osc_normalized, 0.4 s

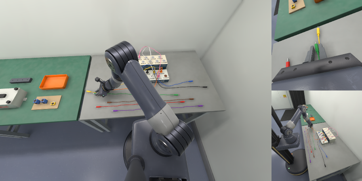R 388 478 18, -1 75 -66, 100 2 1, 17. Base. Camera 7 157 740, 50 1 -87, 3 -100 0

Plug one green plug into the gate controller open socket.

[0.001, 0.000, -0.002, -0.010, -0.002, -0.013, 0.99, 0.000, 0.000, 0.000]
